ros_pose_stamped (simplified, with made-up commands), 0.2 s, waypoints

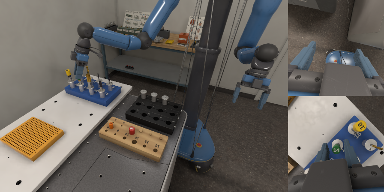R 570 -570 1054, 31 -22 -92, -59 -81 0, 37. L 377 240 1013, 37 0 -93, 1 -100 0, 94. Base. Camera 1068 40 1449, -73 -33 -60, -42 91 1
right_pose: {position: {x: 0.5697, y: -0.5702, z: 1.0544}, orientation: {x: 0.933, y: -0.303, z: 0.185, w: 0.059}}
right_gripper: {position: 0.0374}
left_pose: {position: {x: 0.3770, y: 0.2395, z: 1.0126}, orientation: {x: 0.982, y: 0.003, z: 0.190, w: 0.000}}
left_gripper: {position: 0.0940}
base: {forward: 0.0000, left: 0.0000, turn_left: 0.000}

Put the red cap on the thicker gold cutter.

right_pose: {position: {x: 0.5699, y: -0.5703, z: 1.0750}, orientation: {x: 0.933, y: -0.303, z: 0.185, w: 0.059}}
left_pose: {position: {x: 0.3767, y: 0.2400, z: 1.0126}, orientation: {x: 0.982, y: 0.003, z: 0.191, w: 0.000}}
base: {forward: -0.0001, left: 0.0000, turn_left: 0.000}
